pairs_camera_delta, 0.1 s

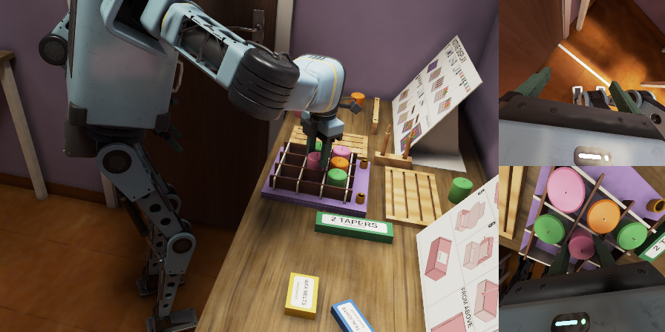R 173 -22 1082, -2 83 56, 48 50 -72, 46. L -267 -88 1586, 51 69 51, 19 48 -85, 110. Base. Camera 1447, 3 -83 -55

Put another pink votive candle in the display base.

R: position x=+0 y=+3 z=+2 rotation rx=+0.0 ry=+0.0 rz=-0.1 grip=-9 | base forward=+0 left=+0 turn_left=+0.0
